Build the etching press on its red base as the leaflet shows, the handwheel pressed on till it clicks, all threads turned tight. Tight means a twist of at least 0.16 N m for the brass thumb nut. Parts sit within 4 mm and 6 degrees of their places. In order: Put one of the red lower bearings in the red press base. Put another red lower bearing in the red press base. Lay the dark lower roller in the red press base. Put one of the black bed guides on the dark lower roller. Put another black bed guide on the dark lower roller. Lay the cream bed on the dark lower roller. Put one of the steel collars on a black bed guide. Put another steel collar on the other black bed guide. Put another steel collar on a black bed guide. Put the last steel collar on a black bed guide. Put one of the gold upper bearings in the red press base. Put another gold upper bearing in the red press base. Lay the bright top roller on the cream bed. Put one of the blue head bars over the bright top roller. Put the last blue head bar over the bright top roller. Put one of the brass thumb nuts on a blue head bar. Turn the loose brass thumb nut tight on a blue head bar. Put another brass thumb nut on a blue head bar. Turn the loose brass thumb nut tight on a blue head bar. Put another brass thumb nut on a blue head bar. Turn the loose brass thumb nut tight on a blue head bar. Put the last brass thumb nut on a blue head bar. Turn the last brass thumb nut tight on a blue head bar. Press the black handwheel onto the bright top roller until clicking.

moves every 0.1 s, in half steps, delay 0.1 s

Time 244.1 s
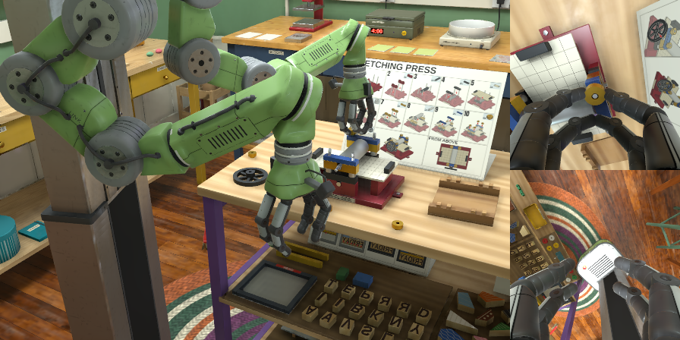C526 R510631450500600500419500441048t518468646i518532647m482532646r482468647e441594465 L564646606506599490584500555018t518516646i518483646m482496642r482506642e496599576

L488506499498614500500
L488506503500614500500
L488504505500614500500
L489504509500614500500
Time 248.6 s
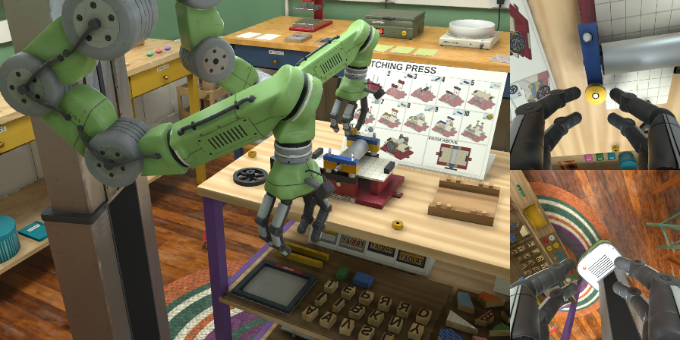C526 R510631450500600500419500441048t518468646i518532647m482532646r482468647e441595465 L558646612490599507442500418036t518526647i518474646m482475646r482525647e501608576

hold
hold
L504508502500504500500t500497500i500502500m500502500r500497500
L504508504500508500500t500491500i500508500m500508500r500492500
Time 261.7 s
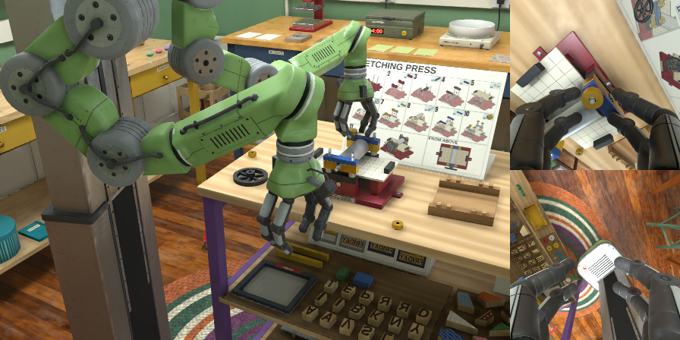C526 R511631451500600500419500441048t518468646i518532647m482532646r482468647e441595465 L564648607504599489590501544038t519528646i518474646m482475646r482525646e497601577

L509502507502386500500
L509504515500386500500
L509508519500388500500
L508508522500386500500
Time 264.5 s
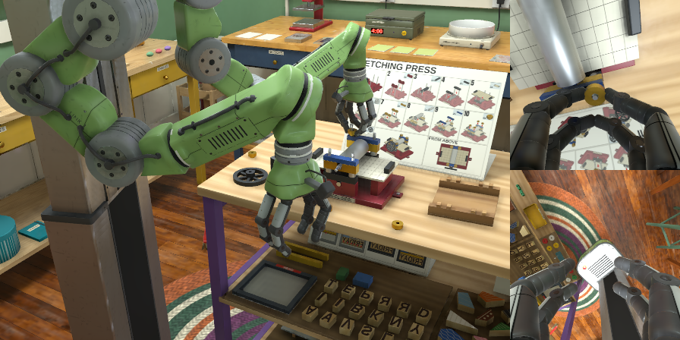C526 R510631450500600500419500441048t518468646i518532647m482532646r482468647e441595465 L565647612509599507441500581017t519516645i518483645m482495641r482505641e496610575

L507504487498612500500
L503504486500612500500
L499504488500610500500
L497504488498610500500
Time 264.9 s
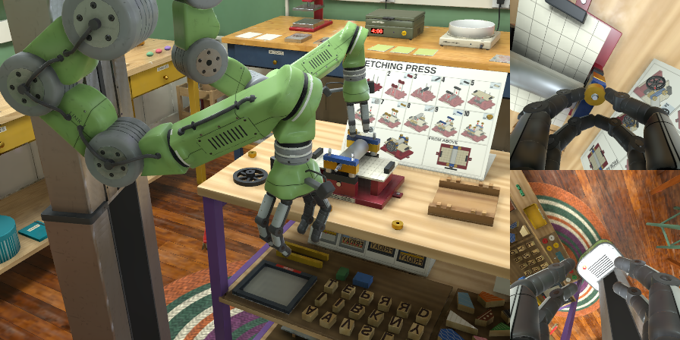C526 R510631450500600500419500441048t518468646i518532647m482532646r482468647e441595465 L566647609511599498521500598017t519516645i518483645m482495641r482505641e496607576

L493504490498608500500
L494504494500588500500
L496504498500568500500
L496504498500558500500
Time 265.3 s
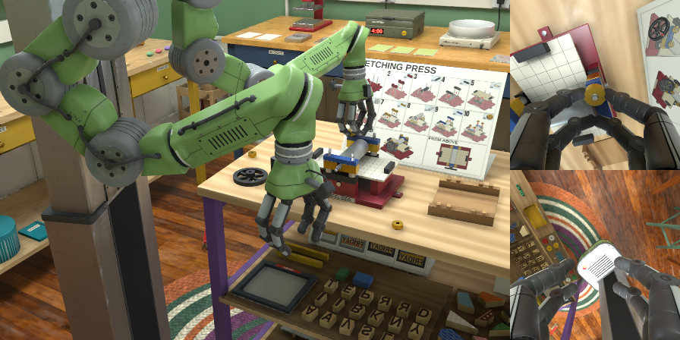C526 R510631450500600500419500441048t518468646i518532647m482532646r482468647e441595465 L564647606507599490582500557017t519516645i518483645m482495641r482505641e497603576

L496504500500556500500
L496504502500556500500
L494504502500556500500
L496504502500556500500
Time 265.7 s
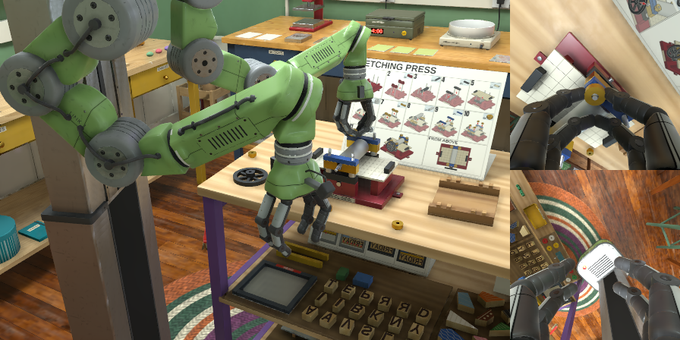C526 R510631450500600500419500441048t518468646i518532647m482532646r482468647e441595465 L562647605502599488598500518018t520516645i518483646m482495641r482505641e497601577

L496504502500556502500
L496504504500558502500
Re490500503 L496506500498554500500e489476491
L498504496498534500500
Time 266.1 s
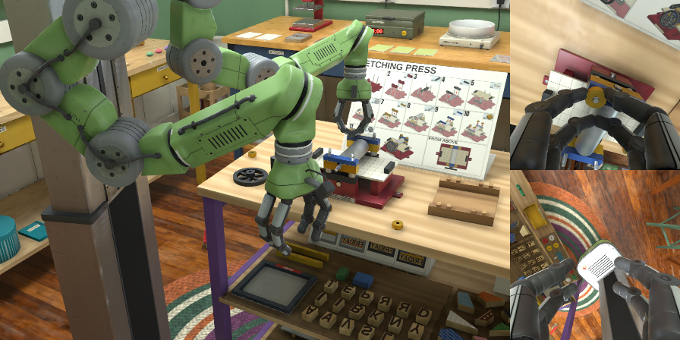C526 R510631451500600500419500441048t518468646i518532647m482532646r482468647e441595465 L560647607497599489597501476015t520516645i518485645m482495641r482505641e498597577

hold
L501504492500502500500t498475488i501534480
Li502534480
Li502535479
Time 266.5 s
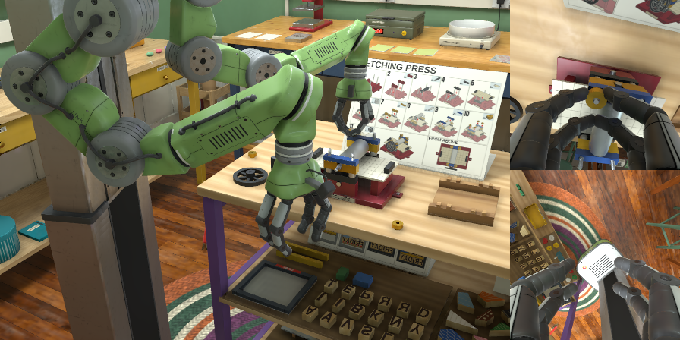C526 R510631451500600500419500441048t518468646i518532647m482532646r482468647e441595465 L560647607495599489593500462015t520516645i518485645m482495641r482505641e498595577

Lt498481491i501527486m500519489r500481489
Lt499493497i501510496m500507497r500493497
Lt500501500i500499500m500499500r500501500
L502504494t500501500
Lt500501500i500499500m500499500r500501500
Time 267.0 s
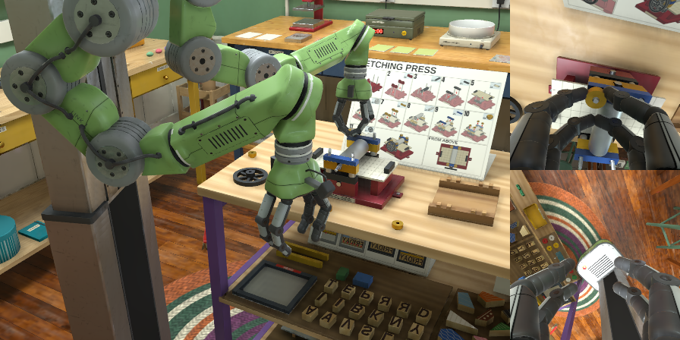C526 R510631451500600500419500441048t518468646i518532647m482532646r482468647e441595465 L560647607495599489593500462018t521517646i518483646m482494642r482506642e498595577

Lt499501500i500499500m500498500r500502500
Lt499505500i500496500m500492501r500508501
L504506502t498510500i500492500m500485503r500515503
Li500492500m500485503r500515503
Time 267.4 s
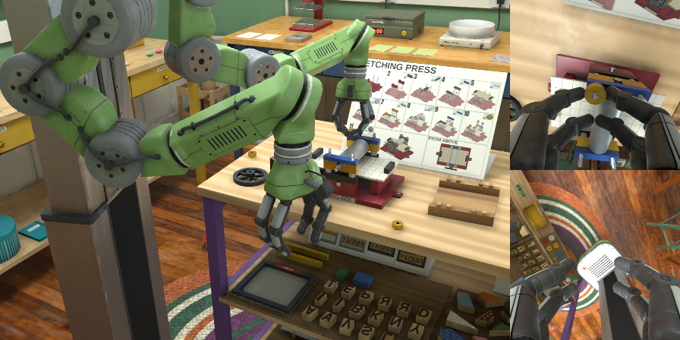C526 R510631450500600500419500441048t518468646i518532647m482532646r482468647e441595465 L560647606495599489592500462025t520521646i518480646m482491642r482510642e498595577

Lt499503501i500495501m500489503r500511503
Lm500493502r500507502
L502504502t500498500
hold
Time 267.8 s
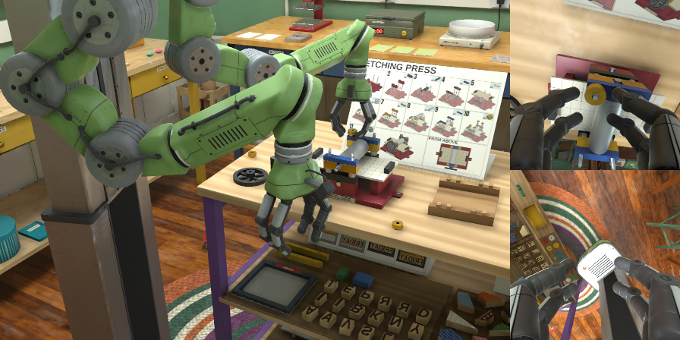C526 R510631450500600500419500441048t518468646i518532647m482532646r482468647e441595465 L560647606495599489592500462039t519528647i518473647m482475646r482525646e498595577

hold
L504504504
hold
hold
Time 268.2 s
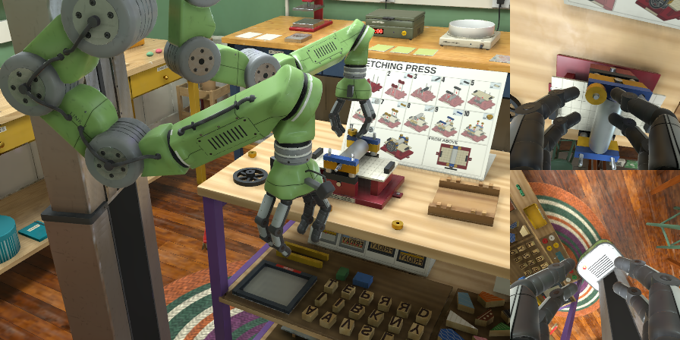C526 R510631450500600500419500441048t518468646i518532647m482532646r482468647e441595465 L560646606495599489593500462038t519527646i518473647m482474647r482526647e498595577

L504502502t500506500i500495500m500494500r500506500
L504496500t500507500i500493500m500492500r500508500
L506478494500496500500t500506500
L511458481500488500500
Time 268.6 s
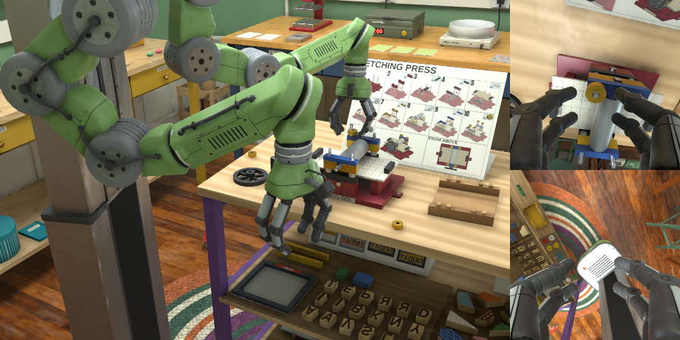C526 R510631450500600500419500441048t518468646i518532647m482532646r482468647e441595465 L560645606495599489593500462048t519532646i518468647m482468647r482532647e498594577

L519448453500472500500
L527446424500458502500
L531460403498446502500
L536478393498440500500
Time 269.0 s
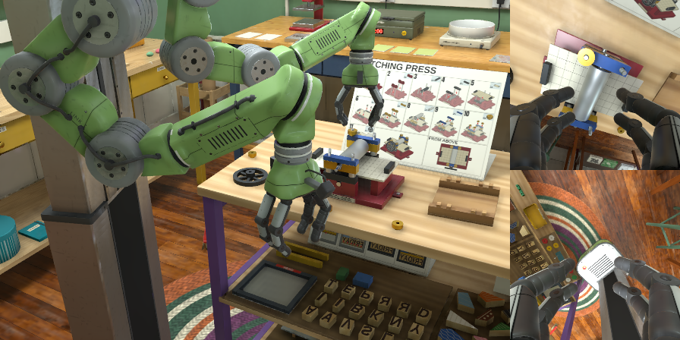C526 R510631450500600500419500441048t518468646i518532647m482532646r482468647e441595465 L563633593498599489599500486052t519534646i518466647m482466647r482534647e498591573

L536512393498438500500
L535542397498440500500
L533564401498444500500
L531572403498446500500
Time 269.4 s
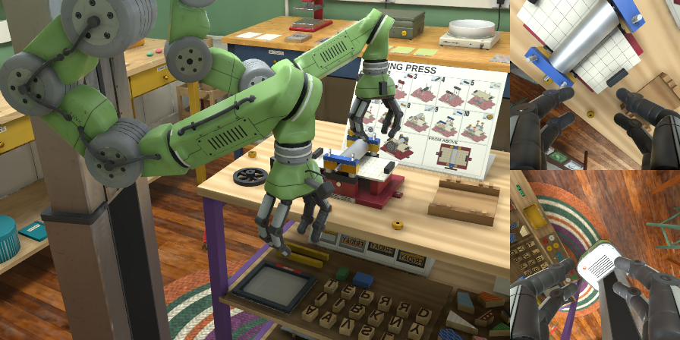C526 R510631450500600500419500441048t518468646i518532647m482532646r482468647e441595465 L570636570504599489595500531052t519534646i518466647m482466647r482534647e498599566

L531574405498446500500
L531574405498446500500
L531574403500446498500
L529574406500446498500
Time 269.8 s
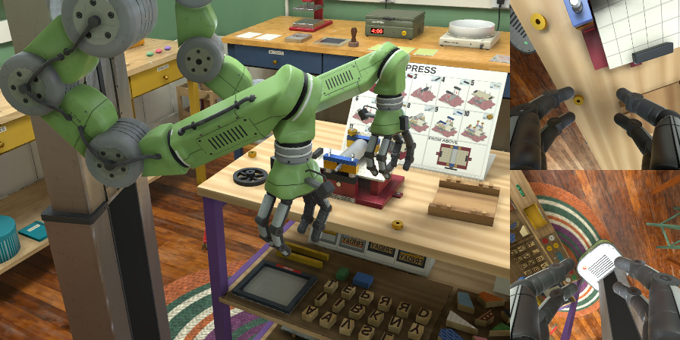C526 R510631450500600500419500441048t518468646i518532647m482532646r482468647e441595465 L576651549507599491575501566052t519534646i518466647m482466647r482534647e499609560

L526576416498452498500
L523578430498460498500
L515568457498476498500
L509554481498490498500
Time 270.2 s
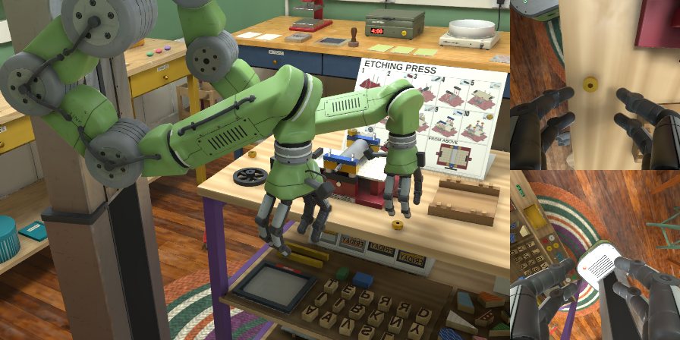C526 R510631450500600500419500441048t518468646i518532647m482532646r482468647e441595465 L580666531509599494550500587052t519534646i518466647m482466647r482534647e501612553

L506534498
L504516502
L502506502500500498500
hold
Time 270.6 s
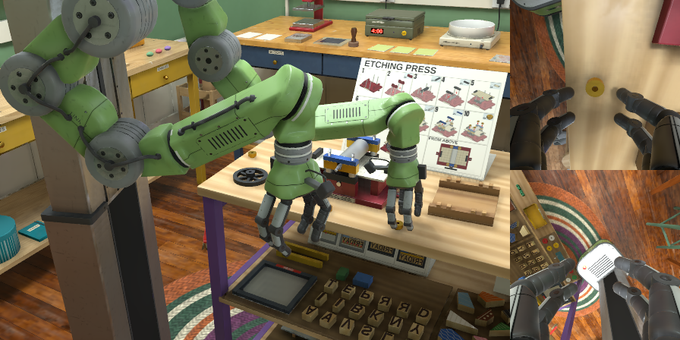C526 R510631450500600500419500441048t518468646i518532647m482532646r482468647e441595465 L580671531510599494548500588052t519534646i518466647m482466647r482534647e501613553

hold
hold
hold
L506518502t500495500i500506500m500506500r500494500
L506530502t500489500i500512500m500511500r500489500
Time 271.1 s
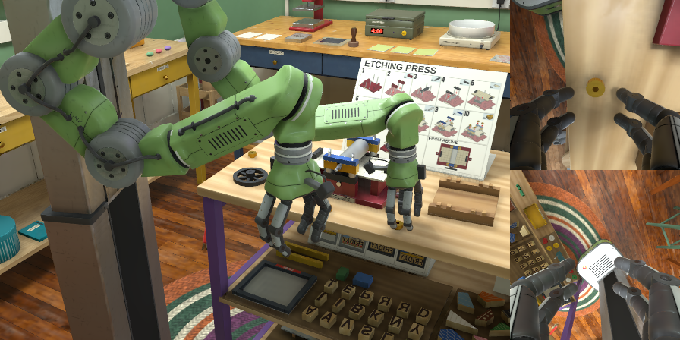C526 R510631450500600500419500441048t518468646i518532647m482532646r482468647e441595465 L580671530510599494548500588052t519534646i518466647m482466647r482534647e501613553

L504528500t500488500i500513500m500512500r500488500
L502518500t500488500i500513500m500512500r500488500
Lt500489500i500511500m500512500r500488500
L502506502t500497499i500506498m500506498r500494498
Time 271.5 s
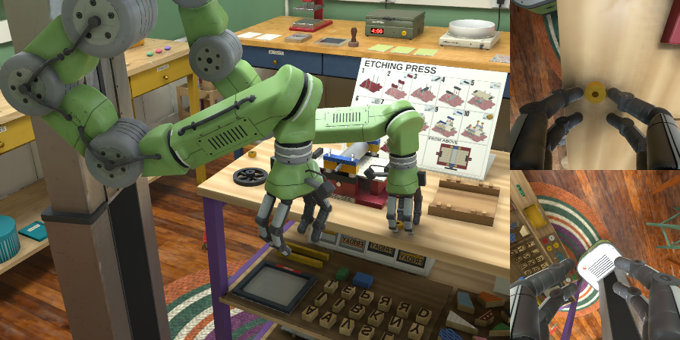C526 R510631450500600500419500441048t518468646i518532647m482532646r482468647e441595465 L581676530510599494548500588026t519521647i518479647m482478647r482522647e501614553

Lt500493497i500513495m500510496r500490496
Lt500488494i500520491m500514493r500486493
Lt500487495m500513494r500487494
Lt500485495i500521492m500510496r500490496
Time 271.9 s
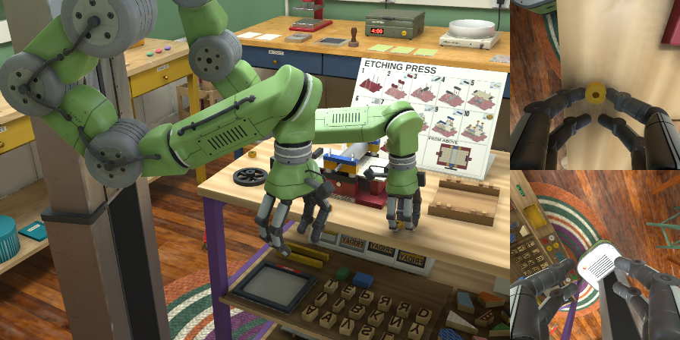C526 R510631450500600500419500441048t518468646i518532647m482532646r482468647e441595465 L581676530510599494548500588020t519518646i518482646m482491643r482509643e501614553

Lt500490497i500515495m500501500r500499500
Lt500494498i500510497m500496502r500504502
hold
hold
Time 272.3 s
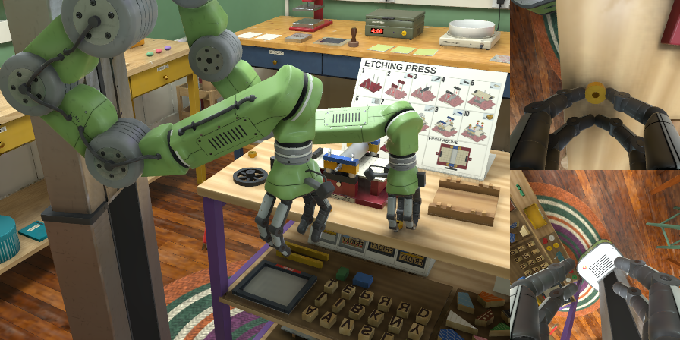C526 R510631450500600500419500441048t518468646i518532647m482532646r482468647e441595465 L581676530510599494548500588020t519518646i518482647m482493642r482507642e501614553

Li500510497m500499501r500501501
hold
L504504500
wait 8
L502500502
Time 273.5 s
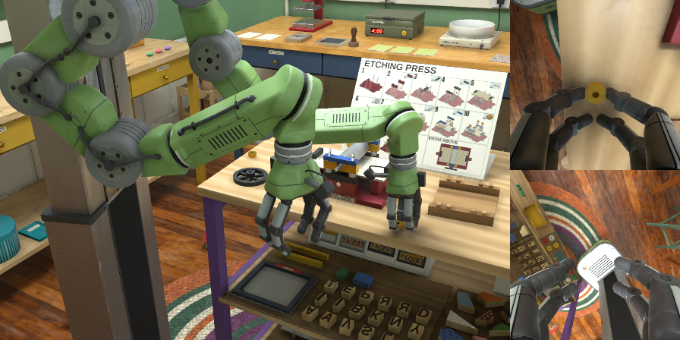C526 R510631450500600500419500441048t518468646i518532647m482532646r482468647e441595465 L581676530510599494548500588020t519518646i518482647m482490644r482510644e501614553

L502492502
L502474506500496500500
L501454512500488500500
L498442532500464500500t499492497i500511496m500501499r500499499
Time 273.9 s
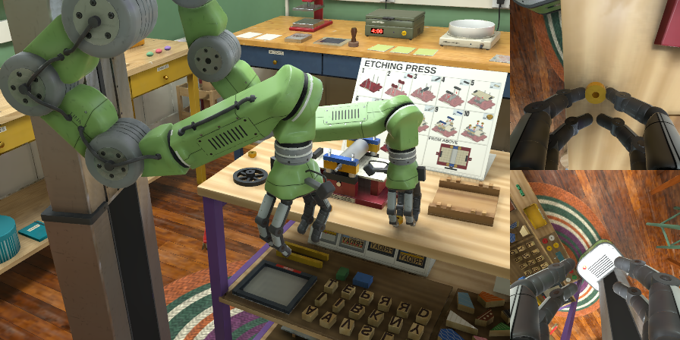C526 R510631450500600500419500441048t518468646i518532647m482532646r482468647e441595465 L580671531511599494546500589020t519518646i518482647m482490644r482510644e501614553

L496440556500438500500t499491497i500513496m500503499r500497499
L495448575500420502500t500489497i500515495m500505498r500495498
L494458583500410502500t500488496i500517494m500506498r500494498
L494464585500406502500t500487495i500519492m500507497r500493497
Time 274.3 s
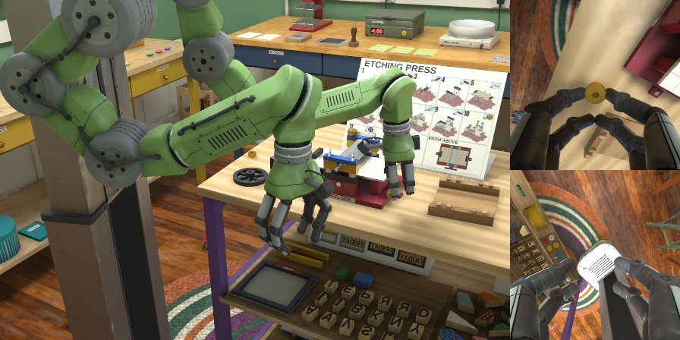C526 R510631450500600500419500441048t518468646i518532647m482532646r482468647e441595465 L579659541513599499508500600020t518518646i518482647m482492643r482507643e499613555

L494466585500406502500t500486494i500521491m500508496r500492496
L494466585500406502500
L492470585500404502500r500493497
L494472587502404502500
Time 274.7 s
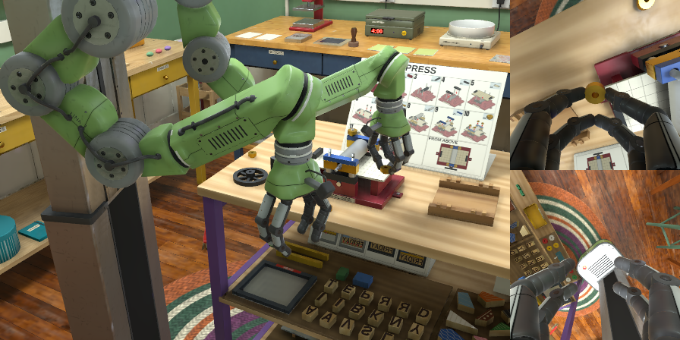C526 R510631450500600500419500441048t518468646i518532647m482532646r482468647e441595465 L577651559510599506442501582019t518517646i518482647m482494642r482506642e499612559

L494474587502406502500
L496478587500406502500
L496480587500406502500
L494482587500406502500
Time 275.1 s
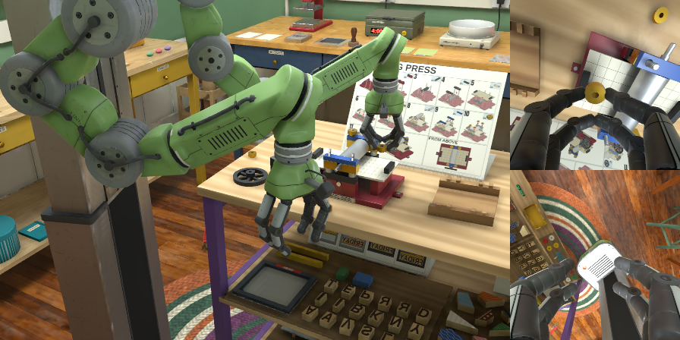C526 R510631450500600500419500441048t518468646i518532647m482532646r482468647e441595465 L575643580502599511401501516019t519517646i518482647m482494642r482506642e503610564

L496482587502408502500
L496484583502412502500
L495488575500420500500
L498500556500440500500
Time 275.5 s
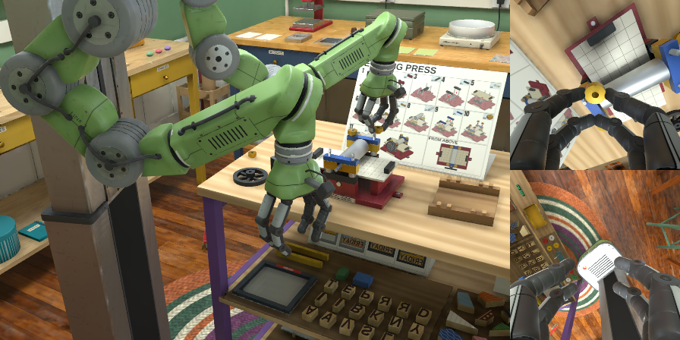C526 R510631450500600500419500441048t518468646i518532647m482532646r482468647e441595465 L573638598494599510413500450019t519517646i518482647m482494642r482506642e509604571

L501512536502464500500
L503514518502484500500
Lt500490497i500515495m500501500r500499500
L504506502500500500500t500494498i500510497m500496502r500504502
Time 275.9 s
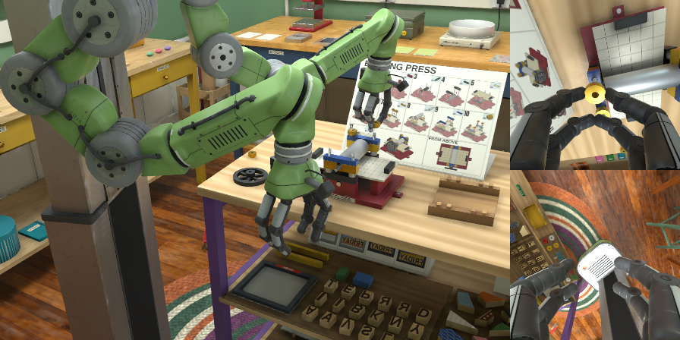C526 R510631450500600500419500441048t518468646i518532647m482532646r482468647e441595465 L572638604492599508428500431019t519517646i518482647m482494642r482506642e510602575

hold
hold
Lm500499500r500501500
hold
L508510503
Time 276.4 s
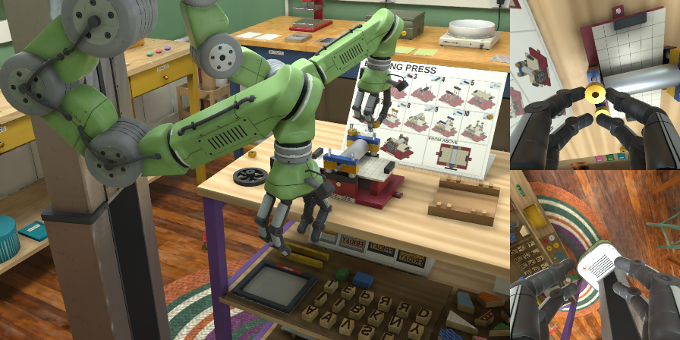C526 R510631450500600500419500441048t518468646i518532647m482532646r482468647e441595465 L572638604492599508428500431020t519518647i518482647m482491644r482510644e510602575

hold
L506510504
hold
hold
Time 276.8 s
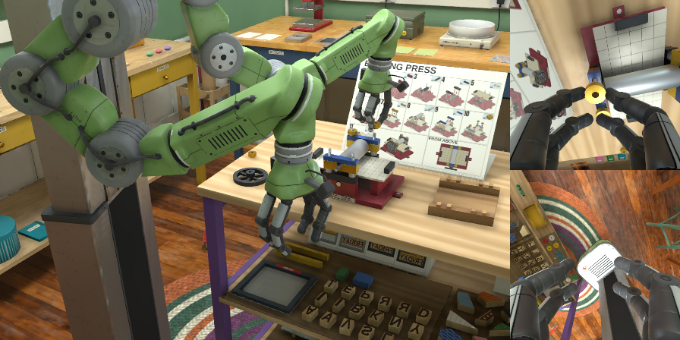C526 R510631450500600500419500441048t518468646i518532647m482532646r482468647e441595465 L572639604492599508428500431020t519518647i518482647m482491644r482510644e511602575

hold
L504510504
L504514504
L504518504
L504518504
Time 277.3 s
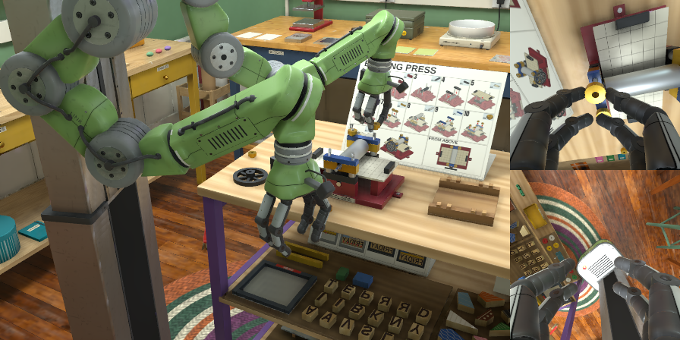C526 R510631450500600500419500441048t518468646i518532647m482532646r482468647e441595465 L572639604492599509428500431020t519518647i518482647m482491644r482510644e510603575

L504518504
L504518504
L504518502
L504518502
